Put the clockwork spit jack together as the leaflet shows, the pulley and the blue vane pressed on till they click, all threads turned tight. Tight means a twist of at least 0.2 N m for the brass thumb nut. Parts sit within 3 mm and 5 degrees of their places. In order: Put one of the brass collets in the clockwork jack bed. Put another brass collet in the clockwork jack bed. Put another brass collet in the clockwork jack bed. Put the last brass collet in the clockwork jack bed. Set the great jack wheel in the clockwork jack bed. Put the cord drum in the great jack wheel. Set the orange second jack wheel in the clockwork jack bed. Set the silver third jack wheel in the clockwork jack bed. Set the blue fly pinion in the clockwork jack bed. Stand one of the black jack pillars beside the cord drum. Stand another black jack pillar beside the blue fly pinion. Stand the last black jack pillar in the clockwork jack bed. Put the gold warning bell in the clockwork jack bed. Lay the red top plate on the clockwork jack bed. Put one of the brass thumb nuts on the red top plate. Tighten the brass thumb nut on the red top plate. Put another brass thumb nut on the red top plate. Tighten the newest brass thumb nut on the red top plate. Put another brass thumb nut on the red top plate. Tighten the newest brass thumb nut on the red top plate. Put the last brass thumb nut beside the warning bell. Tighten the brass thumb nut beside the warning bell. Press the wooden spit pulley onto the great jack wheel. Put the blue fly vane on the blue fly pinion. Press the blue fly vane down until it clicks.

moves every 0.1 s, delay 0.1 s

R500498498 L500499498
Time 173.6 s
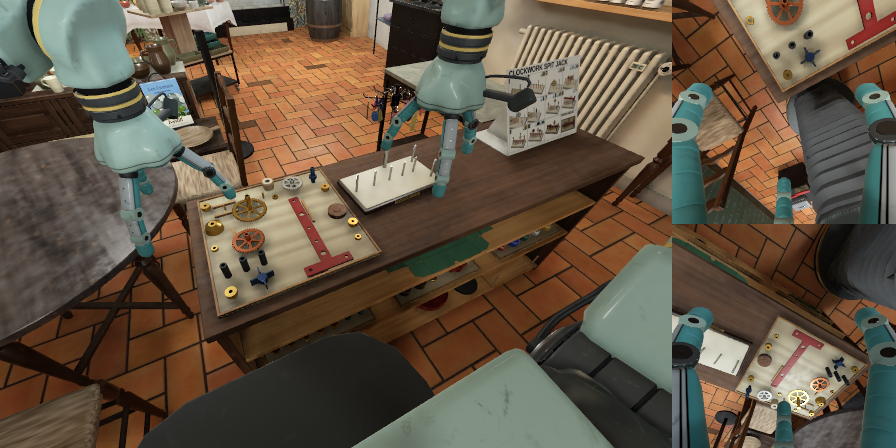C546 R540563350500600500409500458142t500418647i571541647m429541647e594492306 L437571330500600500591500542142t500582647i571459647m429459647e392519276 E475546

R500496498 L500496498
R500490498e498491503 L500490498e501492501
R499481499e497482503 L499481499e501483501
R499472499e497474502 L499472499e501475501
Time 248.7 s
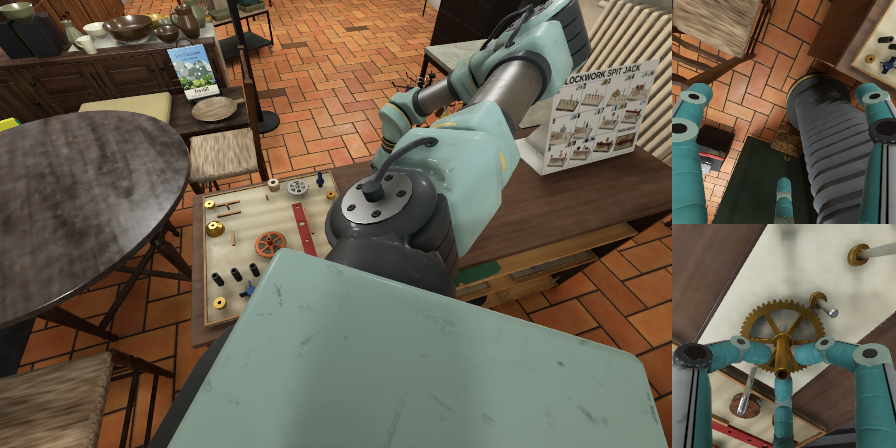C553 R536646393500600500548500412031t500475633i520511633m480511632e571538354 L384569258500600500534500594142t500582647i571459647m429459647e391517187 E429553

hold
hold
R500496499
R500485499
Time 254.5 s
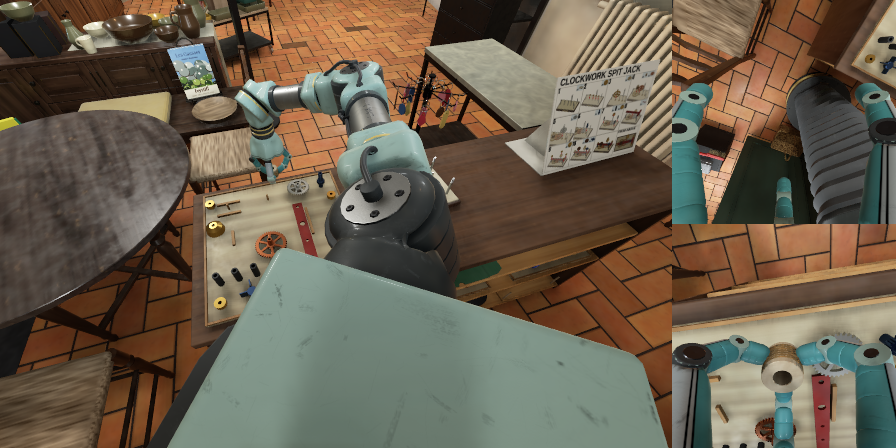C553 R453644408500600500593501463028t500477632i518510632m481510632e514563375 L385569258500600500534500594142t500582647i571459647m429459647e392517187 E429553

R553484490500499500500
R562489488
R566490487
R568490487499499500500
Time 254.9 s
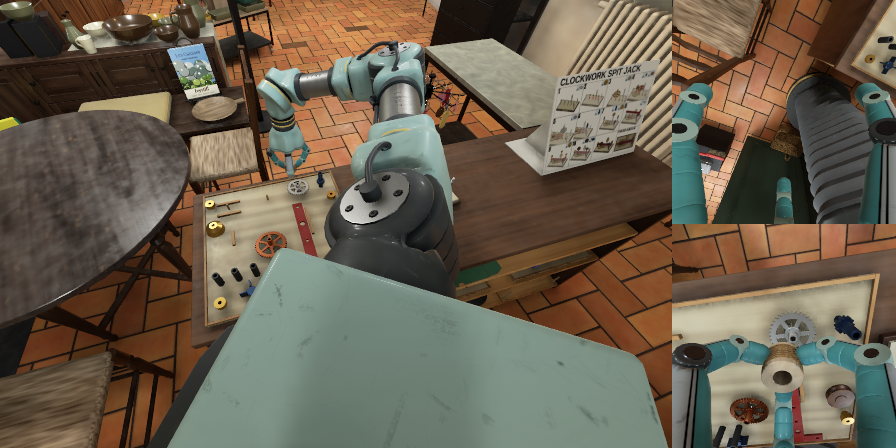C553 R470637405500600501593501463027t500477632i518510632m481510632e531556374 L385569258500600500534500594142t500582647i571459647m429459647e392517187 E429553

R568490487
R568490488e548474481
R568490488500499499500
R568490488
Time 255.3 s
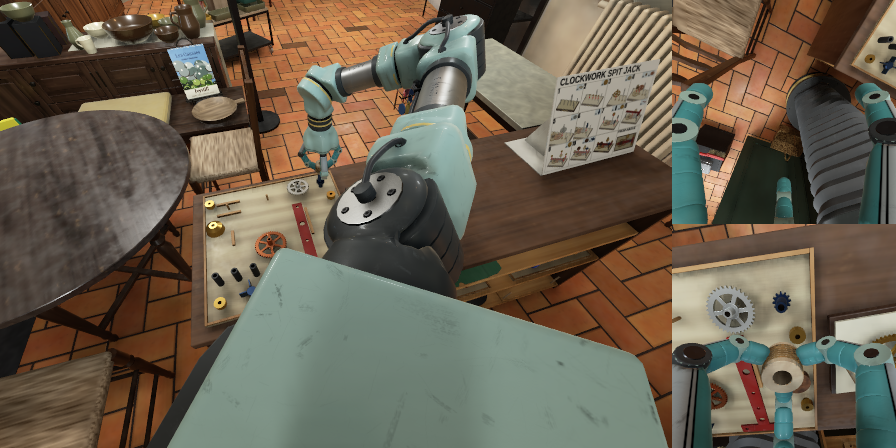C553 R494635401500600500593500464027t500477632i518510632m481510632e549545368 L385569258500600500534500594142t500582647i571459647m429459647e391517187 E429553

R568491487500499500500
R568491487
R565491488499499500500e536482471
R557493489
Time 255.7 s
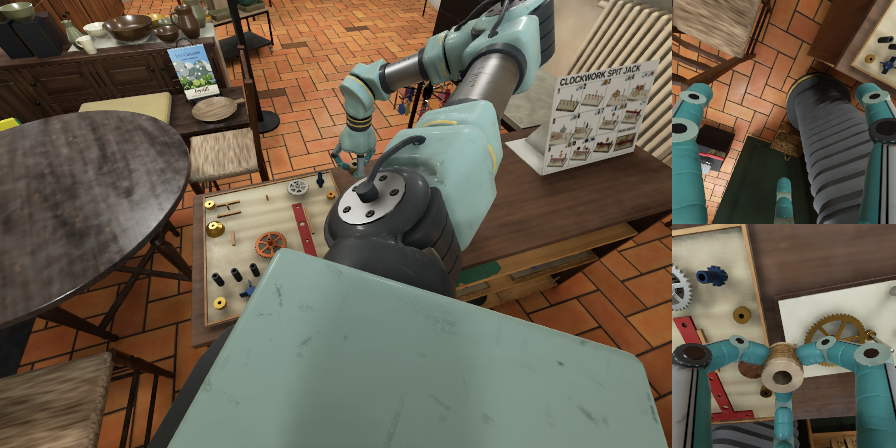C553 R517632396500600501594500465027t500477632i518510632m481510632e565536358 L385569258500600500534500594142t500582647i571459647m429459647e391517187 E429553

R545498491i493495496
R531507494
R520515496
R511514498
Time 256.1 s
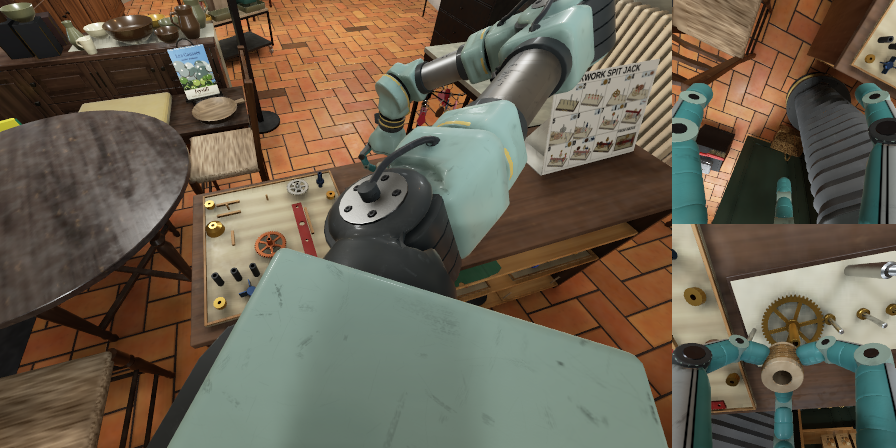C553 R534631394500600500594500466028t500477632i519510632m482510632e573532351 L384569258500600500534500594142t500582647i571459647m429459647e391517188 E429553

hold
R501501499501499500500
hold
hold
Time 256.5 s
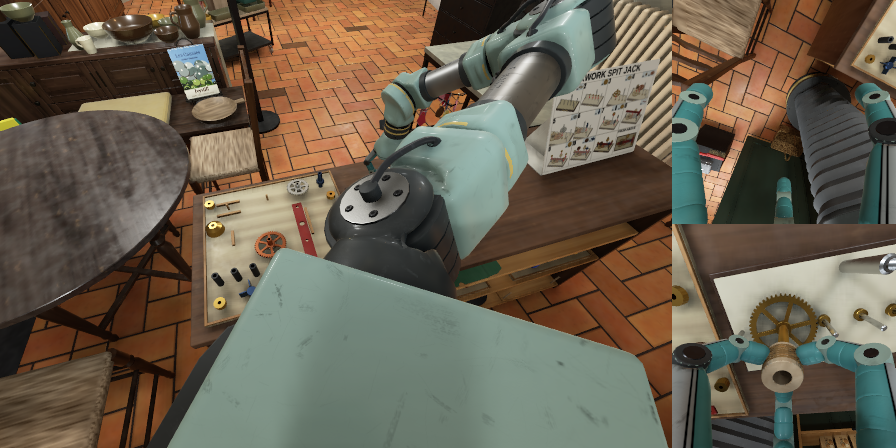C553 R536635393500600500594500466028t500477632i519510632m482510632e574533351 L384569258500600500534500594142t500582647i571459647m429459647e391517187 E429553

R501504498
R502510498
R501513499
R501513499
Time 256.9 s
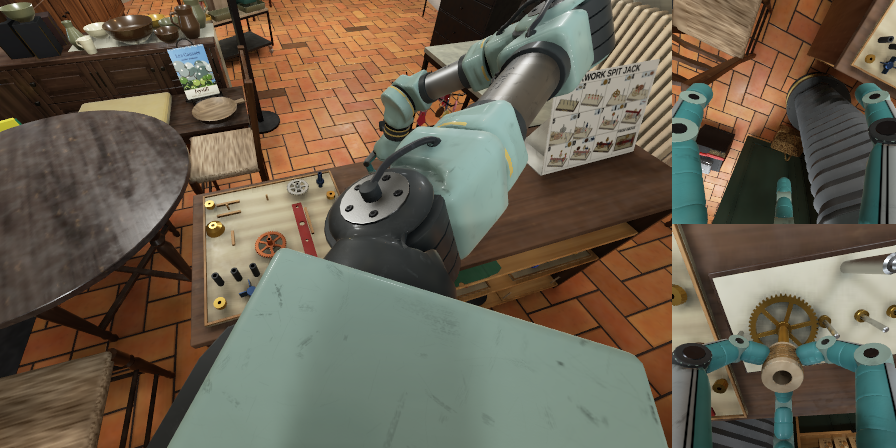C553 R536637393500600500594500467028t500477632i519510632m482510632e573534351 L384569258500600500534500594142t500582647i571459647m429459647e391517188 E429553

R500515499
R501519499e495514507
R501523499
R500525499
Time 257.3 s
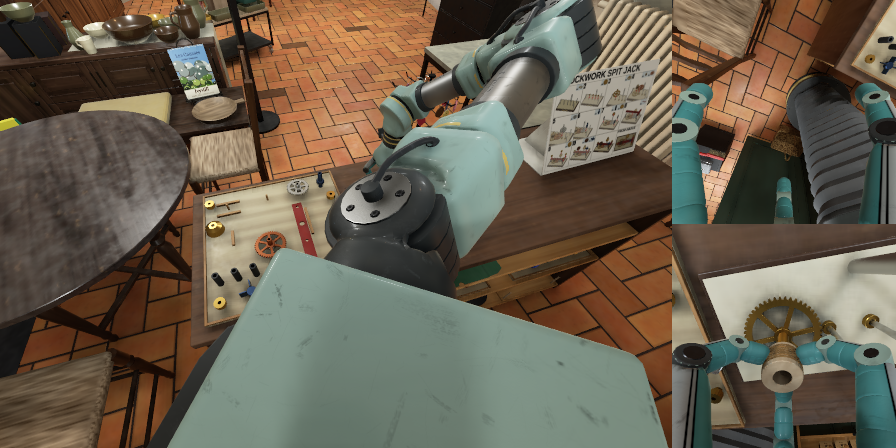C553 R537643393500600500594500467028t500477632i519510632m482510632e572537353 L384569258500600500534500594142t500582647i571459647m429459647e391517188 E429553

R500523499
R500518499
R501510499
hold
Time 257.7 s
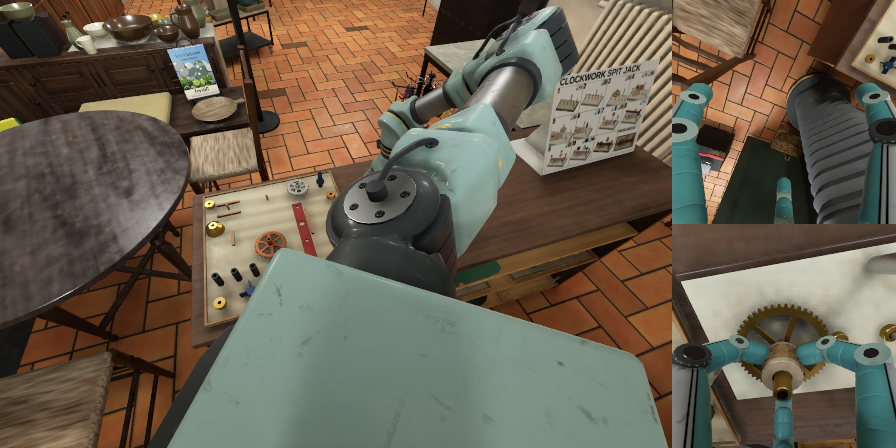C553 R537651393500600500594500467028t500477632i519510632m482510632e569542356 L384569258500600500534500594142t500582647i571459647m429459647e391517187 E429553

hold
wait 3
R500499499
Ri493494495
R500499499
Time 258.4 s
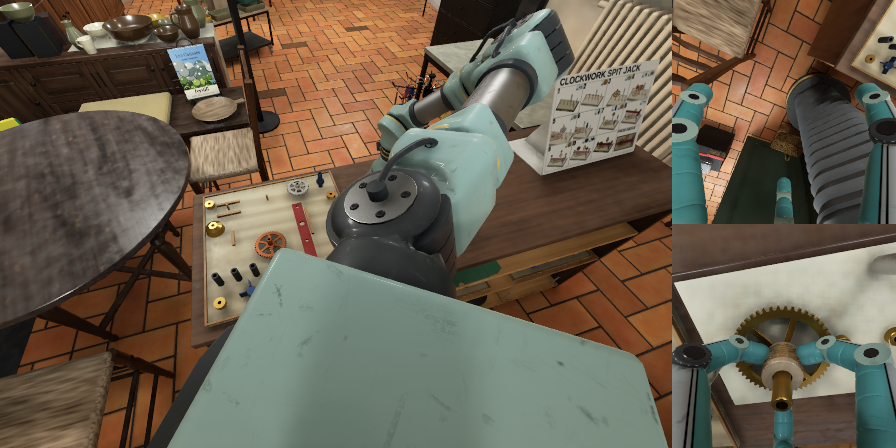C553 R537653393500600500594500467028t500477632i519510632m482510632e569542356 L384569258500600500534500594142t500582647i571459647m429459647e391517187 E429553

hold
hold
Rt500503499i496497498m504498498
Rt500501500i499500500m501500500
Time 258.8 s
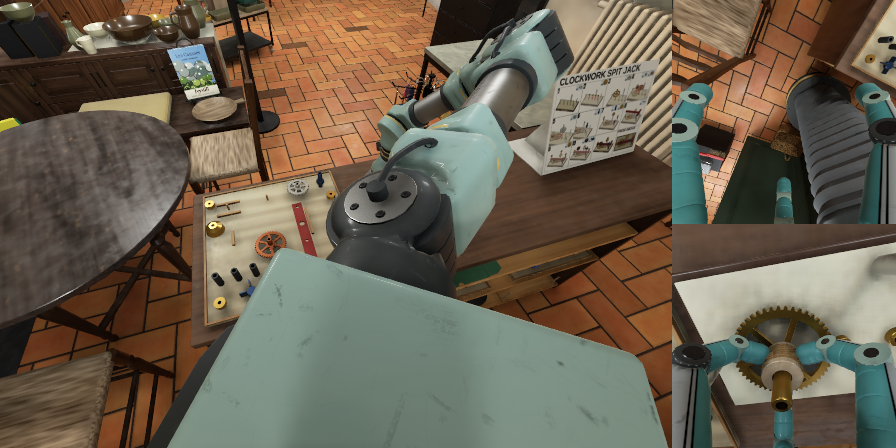C553 R537653393500600500594500467028t500477632i519510632m482510632e569542357 L384569258500600500534500594142t500582647i571459647m429459647e391517188 E429553

Rt500498500i501501500m499501500
Rt500497500i502501500m498501500
Rt500496500i503502500m497502500
Rt500495500i506504500m494503500
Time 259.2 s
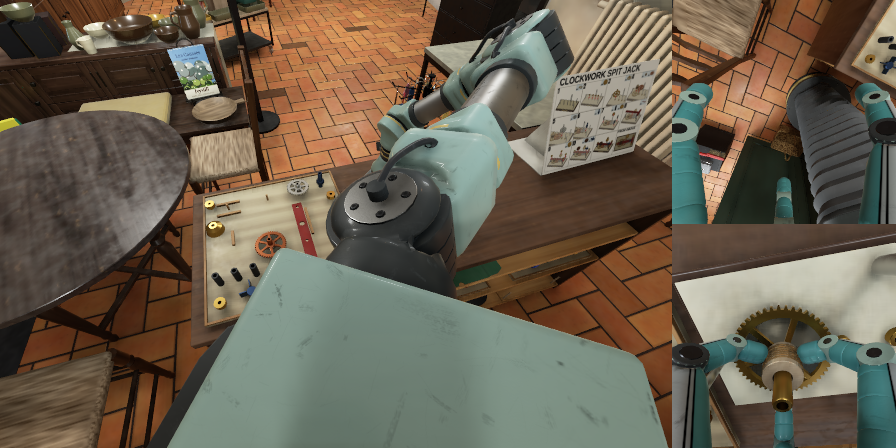C553 R537653393500600500594500467032t500474632i521511632m480512632e569542357 L384569258500600500534500594142t500582647i571459647m429459647e391517188 E429553

hold
hold
R501491499
R501477499
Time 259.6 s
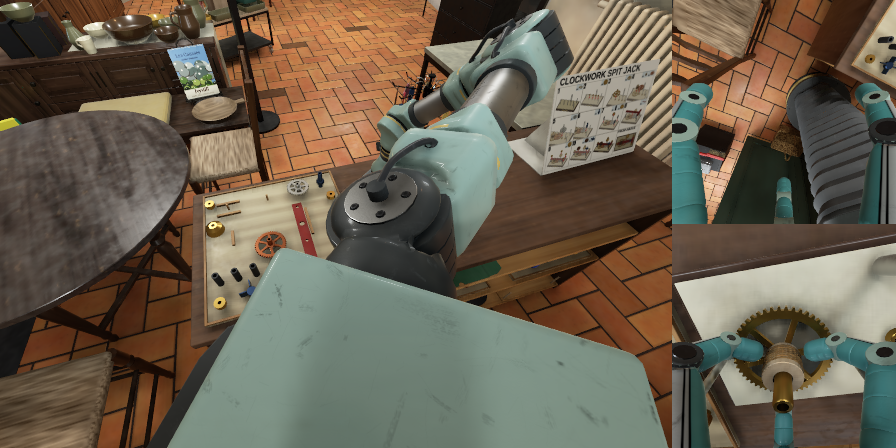C553 R536653393500600500594500467043t500470632i526514632m475514632e569542356 L384569258500600500534500594142t500582647i571459647m429459647e391517187 E429553

R500463498
R500454498e513480486
R496455496e511482487
R489462493
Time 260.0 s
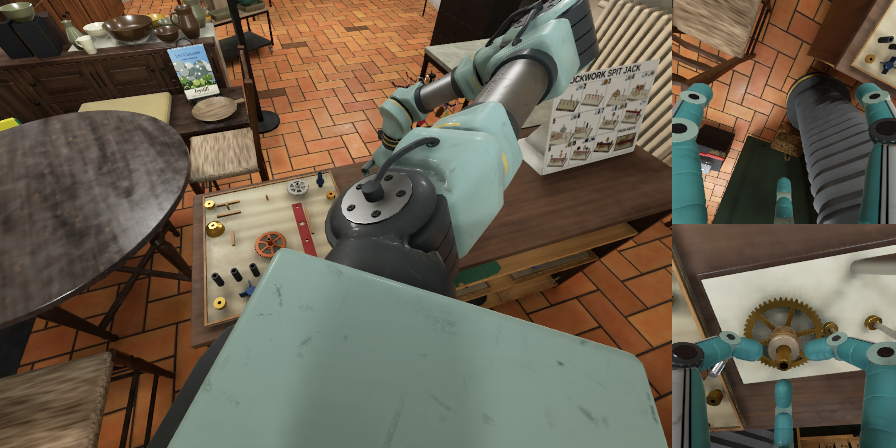C553 R536641393500600500594500467044t500470632i526515632m474514632e572537353 L384569258500600500534500594142t500582647i571459647m429459647e391517187 E429553

R478474487
R468487483
R459497478
R450503473
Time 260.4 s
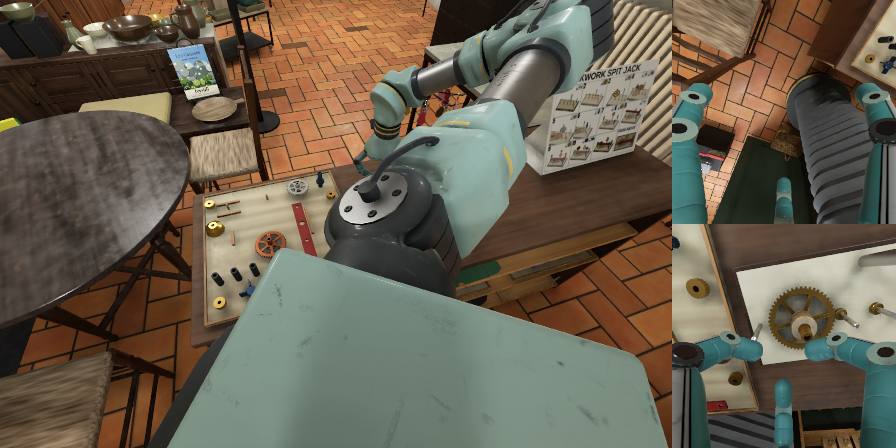C553 R528633389500600500594500467044t500470632i526515632m474514632e573533351 L384569258500600500534500594142t500582647i571459647m429459647e391517188 E429553

R444504470
R441505468e472519524
R441505468
R441505468
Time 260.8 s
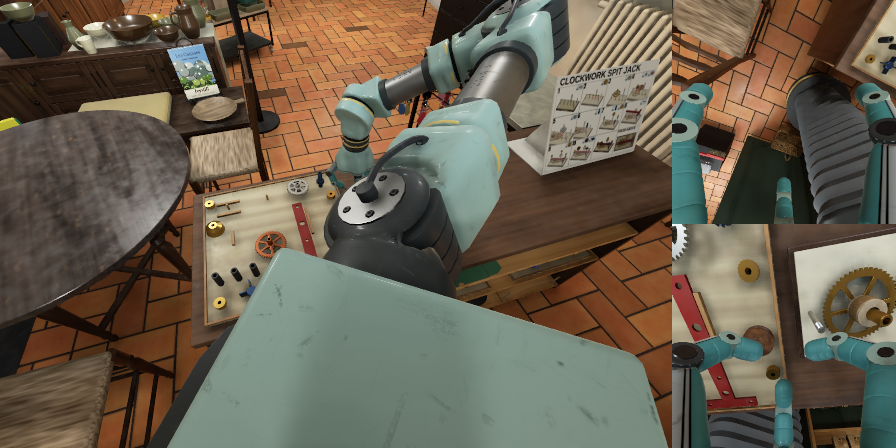C553 R509635379500600500594500467044t500470632i526515632m474514632e566536358 L385569258500600500534500594142t500582647i571459647m429459647e391517188 E429553

R441504468
R441505468
R440505468
R440505468
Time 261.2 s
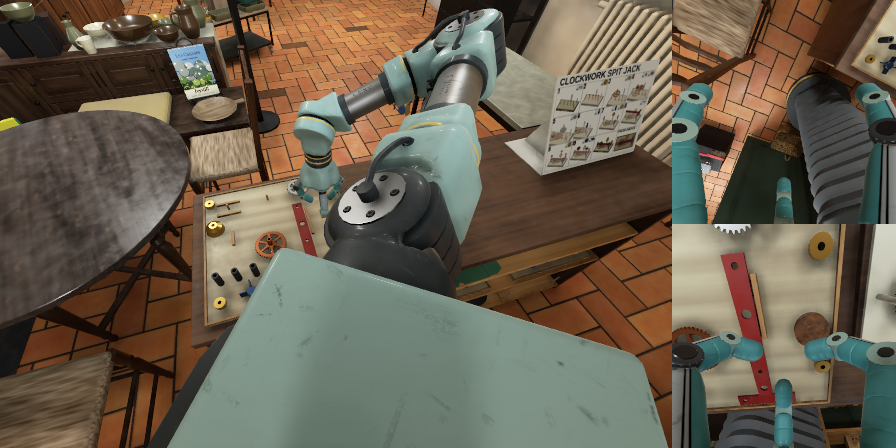C553 R488637369500600500594500467044t500470632i526515632m474514632e553544367 L385569258500600500534500594142t500582647i571459647m429459647e391517188 E429553

R441505468
R442505468
R447505471
R455506476
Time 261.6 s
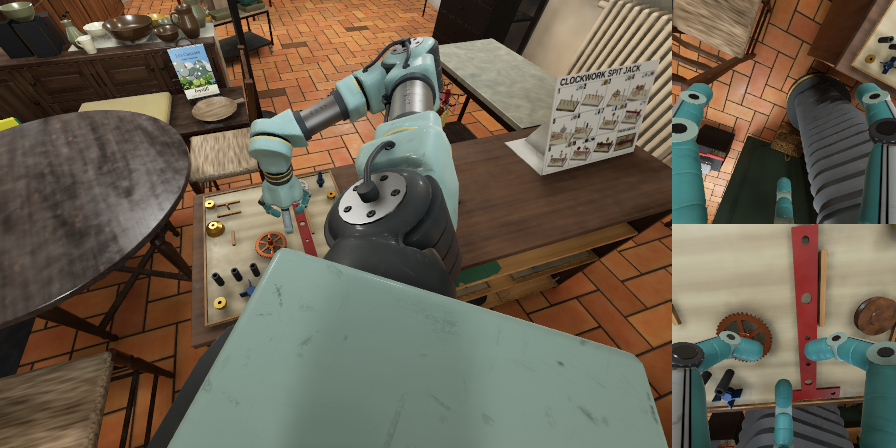C553 R467639358500600500594500467044t500470632i526515632m474514632e534555373 L385569258500600500534500594142t500582647i571459647m429459647e391517187 E429553

R467511482
R479518488
R489519492
R496512496
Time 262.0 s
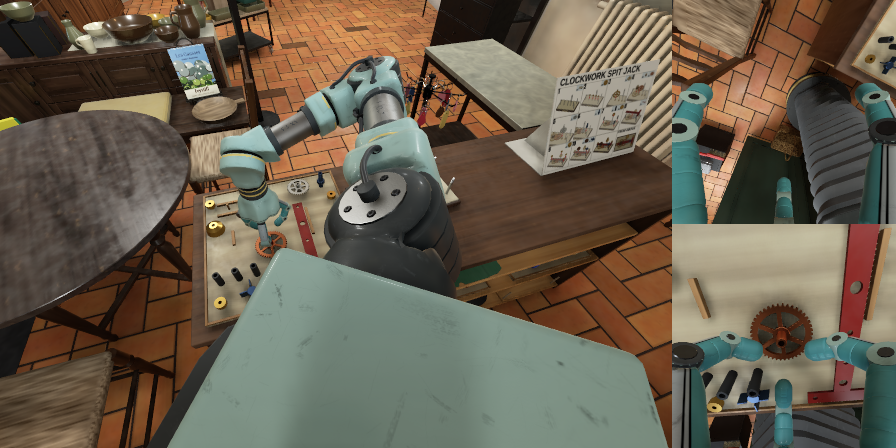C553 R456644353501600500594500466044t500470632i526515632m474514632e520563375 L385569258500600500534500594142t500582647i571459647m429459647e392517188 E429553

hold
hold
hold
R501501499t500502500i496498500m503499500
R501504499t500510500i491495500m508496500
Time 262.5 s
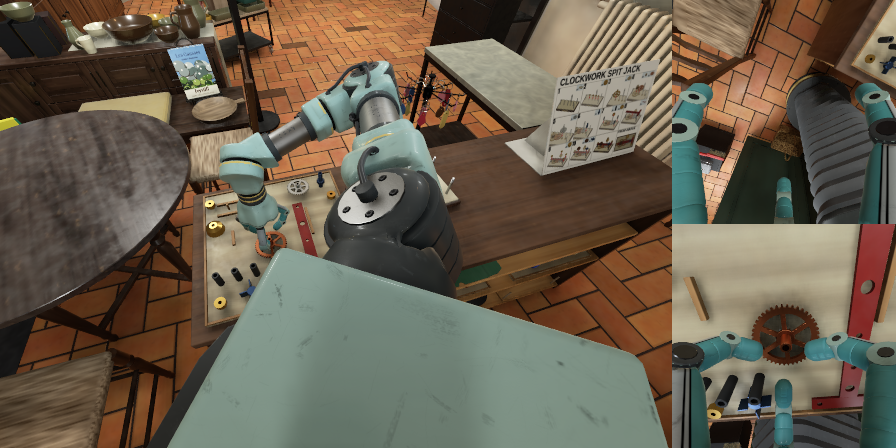C553 R455647352500600500594500467044t500470632i526515632m474514632e518564375 L385569258500600500534500594142t500582647i571459647m429459647e392517188 E429553

R501506499t500507500i496498500m504498500e495501500
R501507499i496498500m504498500
R502508499t500502500i497499500m503498500
R502510499500499500500
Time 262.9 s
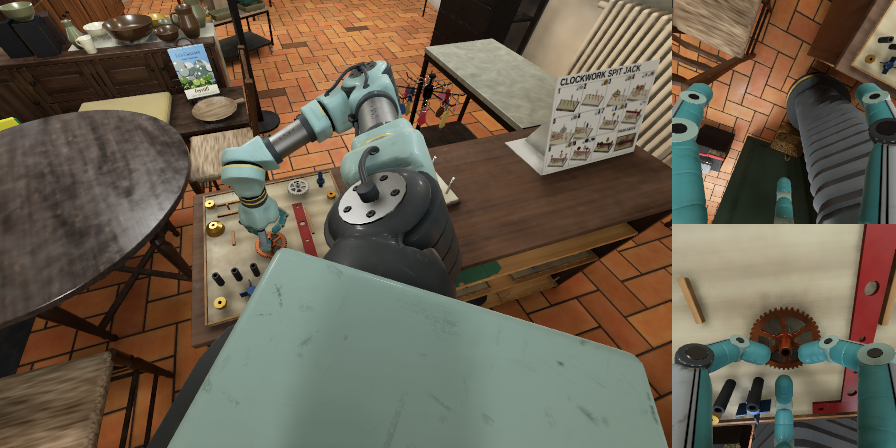C553 R455649353500600500594500467030t500477632i520511633m480512632e517565375 L385569258500600500534500594142t500582647i571459647m429459647e392517188 E429553

R502515499t500503500i498499500
R501517499t500502499i495497497m505497498
R501513499t500501500i499500500m501500500
R500506499500500501500t500502499i496497498m504498498
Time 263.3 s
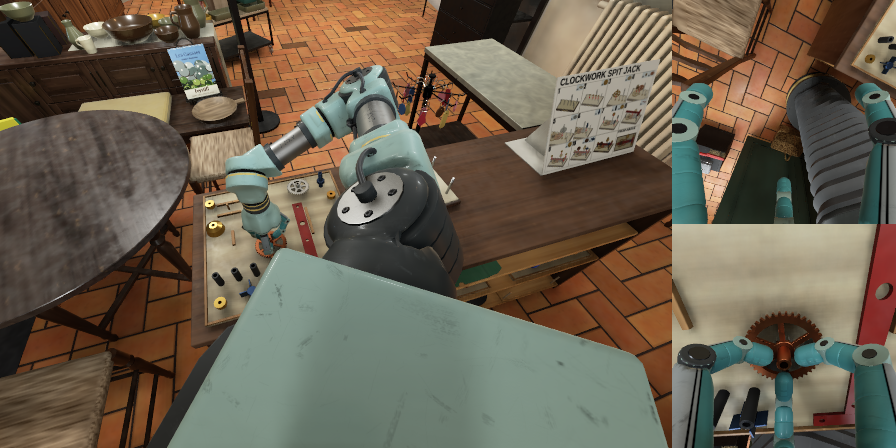C553 R456655353500600500595500467022t500480632i516509631m484509631e516567374 L385569258500600500534500594142t500582647i571459647m429459647e392517188 E429553

Rt500500501i502501501m498501501
Ri502501501
R501498499
hold
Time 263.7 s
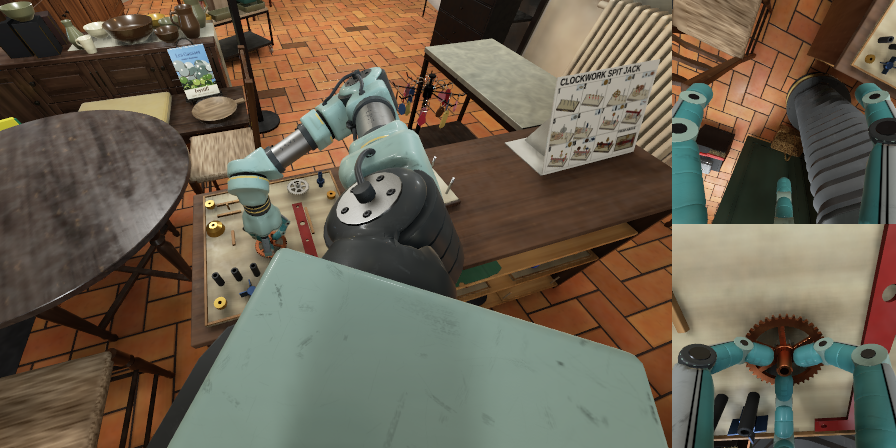C553 R456656353500600500595500467023t500480632i517510632m483510632e516567374 L385569258500600500534500594142t500582647i571459647m429459647e392517188 E429553

hold
Rt500505500i496498500m504498500
hold
Rt500505500i496498500
Rt500504500i496498500m504498500
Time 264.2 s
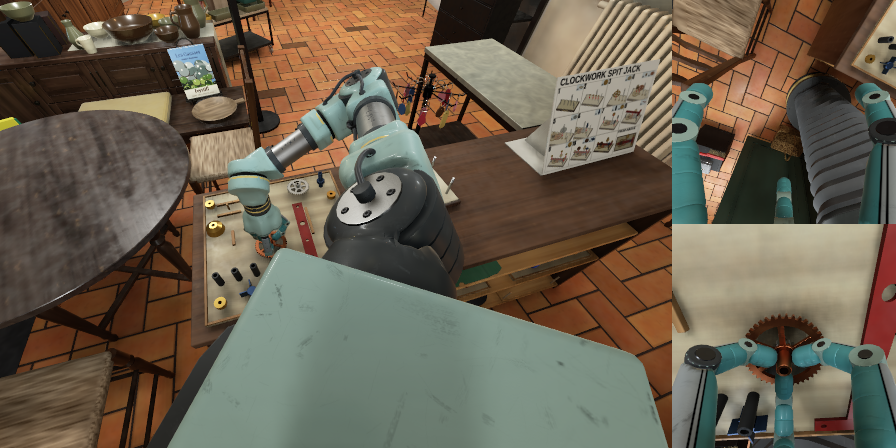C553 R456656353500600500595500467016t500485633i514508632m486508632e516567374 L385569258500600500534500594142t500582647i571459647m429459647e392517188 E429553

Rt500504500i496498500m504498500
Rt500499500i496497500m504498500
Ri501500500m501499500
Rt500504497i496497496m504498497
Rt500508495i491495493m508495493
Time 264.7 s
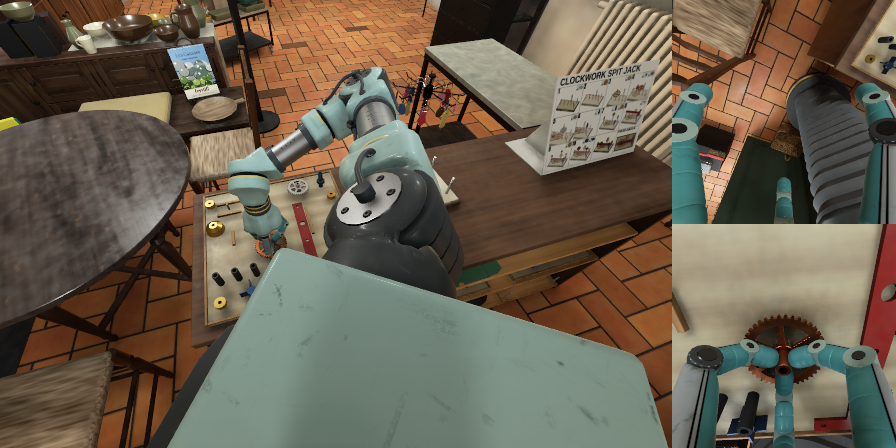C553 R456656353500600500595500467012t500485633i512507633m489507633e516567374 L385569258500600500534500594142t500582647i571459647m429459647e392517188 E429553

Rt500509495i489494492m510494492
R500491499t500506497i492495495m507495495
R500477499
R502464500
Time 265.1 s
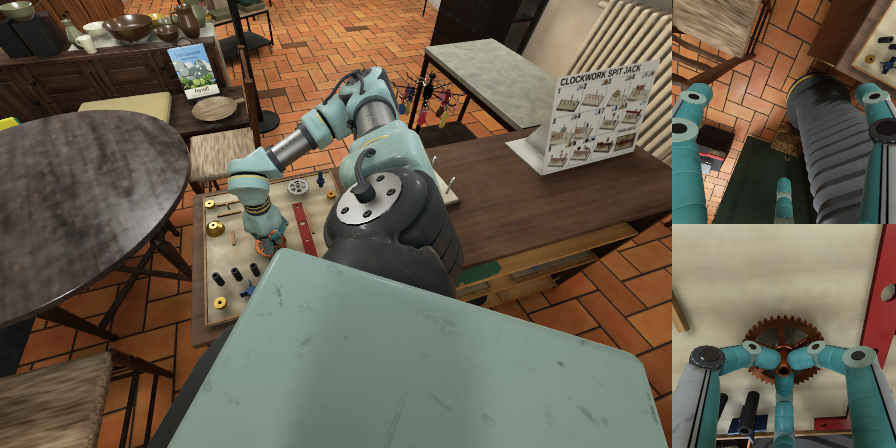C553 R456655353500600500595500467008t500488632i510507632m490506632e517567374 L385569258500600500534500594142t500582647i571459647m429459647e392517187 E429553

R506456501500499500500t500506496
R514458504t500507496i492495494m508495494
R523464510t500508495i490494493m510494493
R535474515500499499500t500509494i489493492m511494492
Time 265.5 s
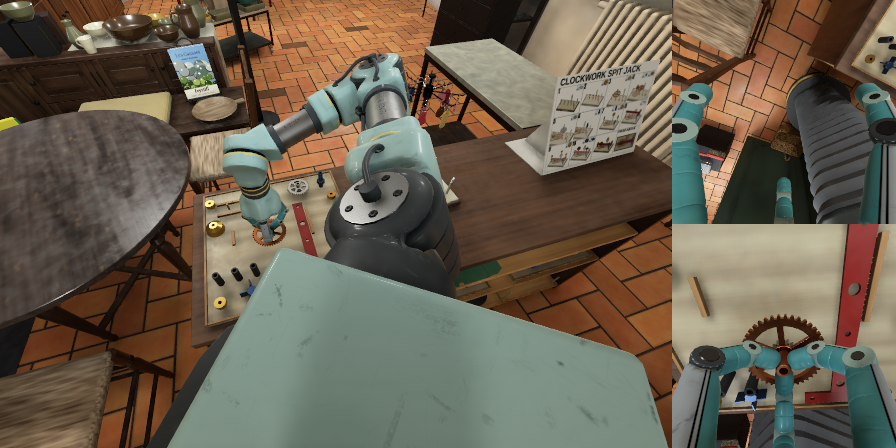C553 R458641354499600500595501468008t500488632i510507632m490506632e521561375 L385569258500600500534500594142t500582647i571459647m429459647e392517187 E429553

R544483520
R551489524500498500500i489493491
R556491526
R559491528500498500500
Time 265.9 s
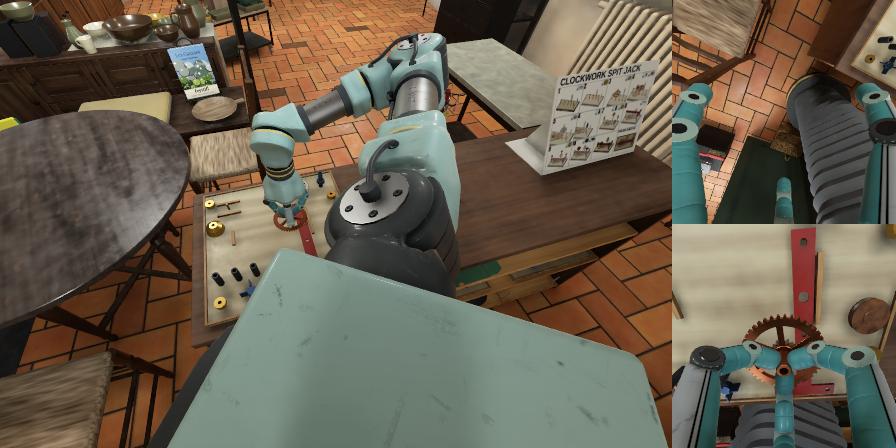C553 R473636361500600500595500470008t500488632i510507632m490506632e536553373 L385569258500600500534500594142t500582647i571459647m429459647e392517187 E429553

R560491528
R560491528e546476477
R559491528500499500500
R559491528500498500500
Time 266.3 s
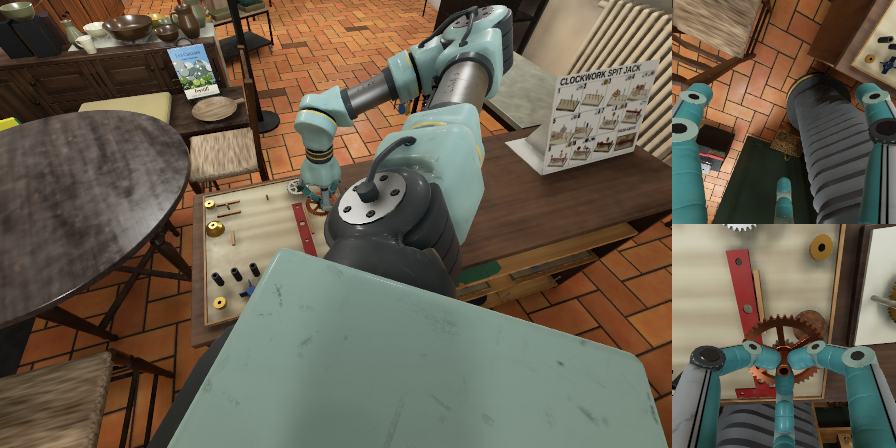C553 R494633371500600500596500471008t500488632i510506632m490507632e554543366 L385569258500600500534500594142t500582647i571459647m429459647e391517187 E429553

R560491528
R560491528
R560491528501499500500e527485476
R560491528501498500500e525489477
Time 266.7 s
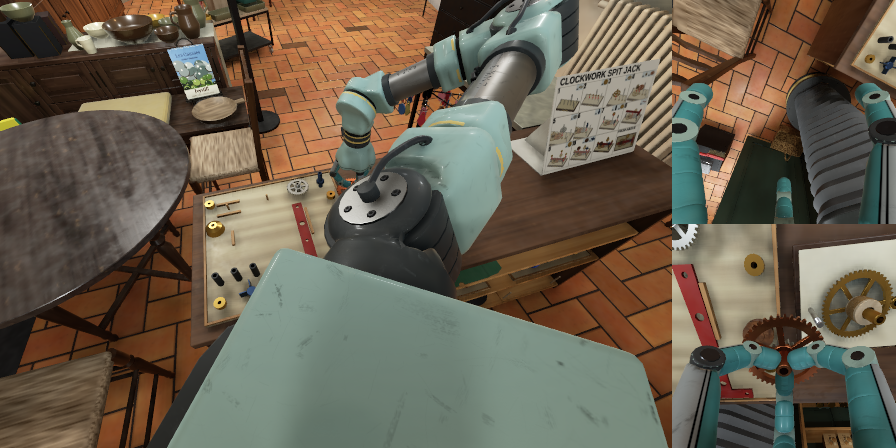C553 R514631381500600499596500473008t500488632i510506632m490507632e567535356 L385569258500600500534500594142t500582647i571459647m429459647e391517187 E429553

R560490528
R558490527500498500500
R556491526
R550495523
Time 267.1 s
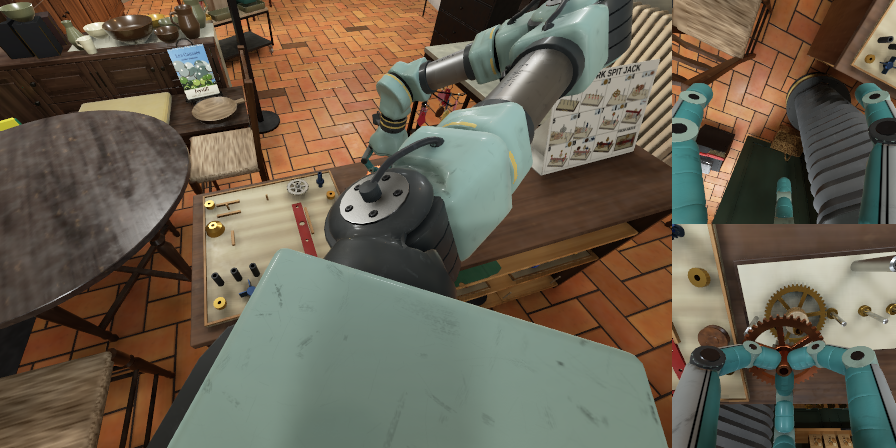C553 R535628391499600500597500475008t500488632i510506632m490507632e575531348 L384569258500600500534500594142t500582647i571459647m429459647e391517188 E429553

R543500520501499499500
R532508514
R521517509501499499500e500515504
R511519504
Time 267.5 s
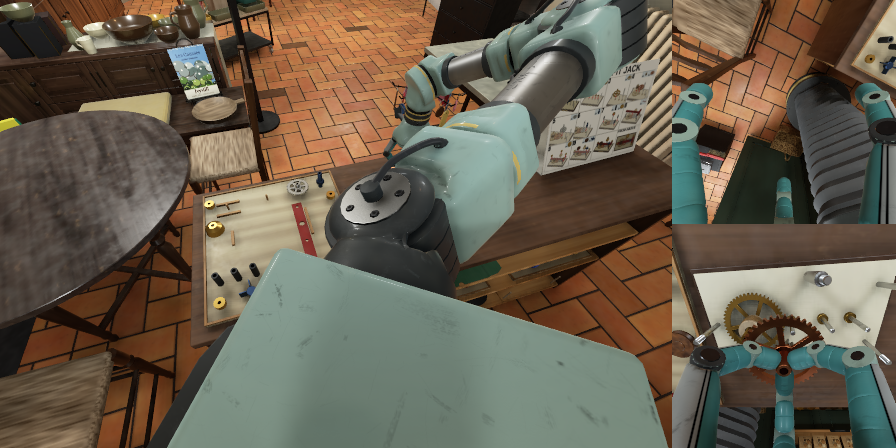C553 R549630398500600500597500476008t500488632i510506632m490507632e578531346 L384569258500600500534500594142t500582647i571459647m429459647e391517188 E429553

R505512501500499500500
hold
hold
hold
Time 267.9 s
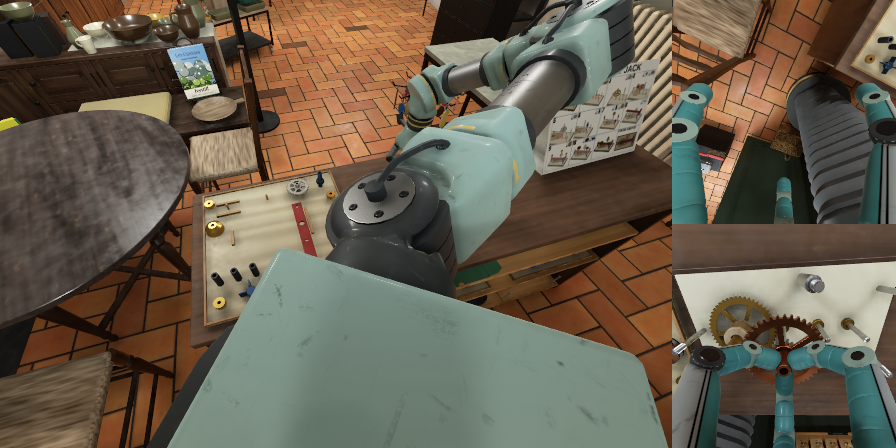C553 R551634399500600500597500477008t500488632i510506632m490507632e578535347 L384569258500600500534500594142t500582647i571459647m429459647e391517187 E429553

R501504498
R501511497
R501515498
R500516498
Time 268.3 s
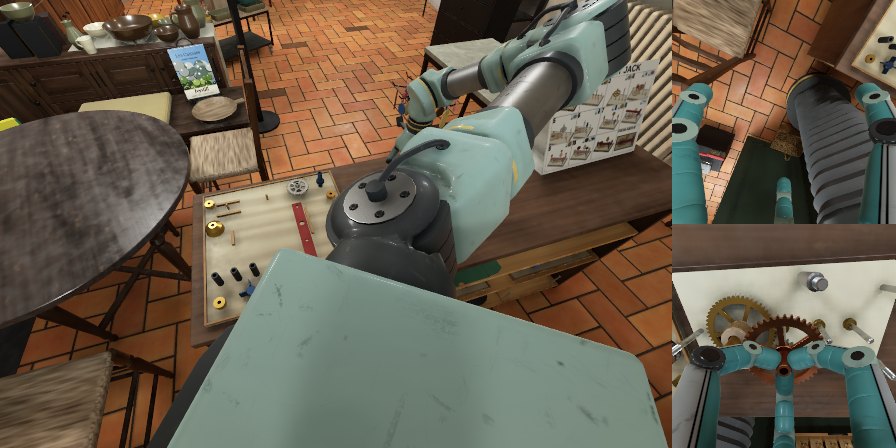C553 R551637398500600500597500477008t500488632i510506632m490507632e578536347 L384569258500600500534500594142t500582647i571459647m429459647e391517188 E429553

R500520499
R500525498
R500526498
R501521499
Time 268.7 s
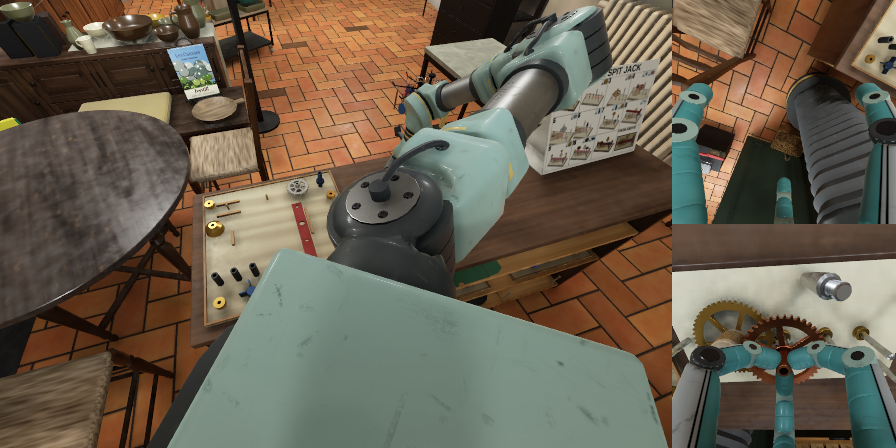C553 R551645398500600500597500477008t500488632i510506632m490507632e576539350 L384569258500600500534500594142t500582647i571459647m429459647e391517187 E429553

R501512499
hold
hold
R501499498
